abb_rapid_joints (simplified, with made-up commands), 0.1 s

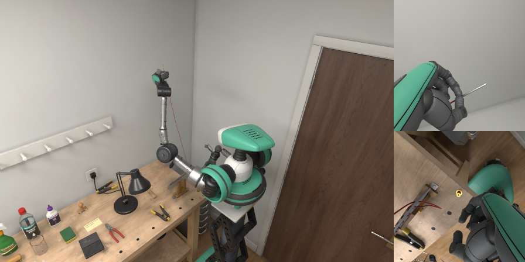R joints -1 23 -8 122 54 -99 118, 351 -92 179, 1 93 -37, 6 -37 -93, 6, tips 18 32 106, 18 62 108, 6 44 74, -10 40 66, -22 40 59. L joints 105 15 -23 68 53 -68 109, 545 72 940, 35 -92 18, -94 -33 14, 0, tips 17 -39 106, 19 -51 108, 7 -45 63, -10 -43 56, -22 -42 51. Torso joints 456. Base. Camera -566 968 1406, 58 -62 -52, -72 -70 3
T_ROB_R: MoveAbsJ [-1.1,22.8,-7.9,122.3,53.7,-99.4,117.8], v10, fine, tool0;
T_ROB_R: g_MoveTo 6.3;
T_ROB_R: Set_thumb [17.5,31.7,106.1];
T_ROB_R: Set_index [18.1,62.2,107.9];
T_ROB_R: Set_middle [6.1,43.7,73.9];
T_ROB_R: Set_ring [-9.7,40.3,65.6];
T_ROB_R: Set_little [-21.8,39.5,59.2];
T_ROB_L: MoveAbsJ [104.6,15.1,-22.9,68.4,52.8,-67.6,108.7], v10, fine, tool0;
T_ROB_L: g_MoveTo 0.0;
T_ROB_L: Set_thumb [17.4,-38.8,106.3];
T_ROB_L: Set_index [19.1,-51.5,108.3];
T_ROB_L: Set_middle [6.9,-44.6,63.0];
T_ROB_L: Set_ring [-10.1,-43.2,55.9];
T_ROB_L: Set_little [-22.3,-41.8,50.8];
Set_torso [455.9];
Set_base [0.0,0.0,0.0];

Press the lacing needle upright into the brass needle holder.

T_ROB_R: MoveAbsJ [-1.1,22.9,-7.9,122.3,53.7,-99.4,117.7], v10, fine, tool0;
T_ROB_R: g_MoveTo 6.1;
T_ROB_R: Set_thumb [17.6,31.6,106.2];
T_ROB_R: Set_index [18.1,62.0,107.8];
T_ROB_R: Set_middle [6.0,43.9,74.1];
T_ROB_R: Set_ring [-9.8,40.5,65.8];
T_ROB_R: Set_little [-21.7,39.5,59.3];
T_ROB_L: MoveAbsJ [111.1,13.1,-23.1,62.5,46.5,-64.9,113.7], v300, fine, tool0;
T_ROB_L: Set_thumb [20.4,-55.8,95.3];
T_ROB_L: Set_index [23.1,-35.5,96.3];
T_ROB_L: Set_ring [-10.3,-43.3,55.8];
T_ROB_L: Set_little [-22.0,-41.8,50.7];
Set_base [-0.1,0.1,0.0];
